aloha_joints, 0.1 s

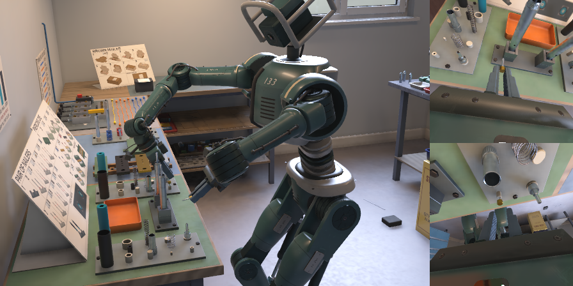R joints 91 31 -116 82 -63 86 -136, 412 -176 850, -50 0 -87, 0 -100 0, 22. L joints 76 25 -116 135 14 -102 117, 369 79 869, 76 1 -65, 1 -100 0, 10. Torso joints 381. Base. Camera 581 1391 1498, -20 -92 -33, -98 22 -3
[1.326, 0.441, -2.027, 2.363, 0.247, -1.774, 2.043, 0.09, 1.592, 0.540, -2.016, 1.440, -1.099, 1.502, -2.366, 0.20, 0.381, 0.000, 0.000, 0.000]

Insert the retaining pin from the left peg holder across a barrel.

[1.278, 0.332, -2.118, 2.281, 0.064, -1.859, 2.103, 0.00, 1.590, 0.540, -2.017, 1.438, -1.099, 1.501, -2.366, 0.20, 0.382, 0.000, 0.000, 0.000]
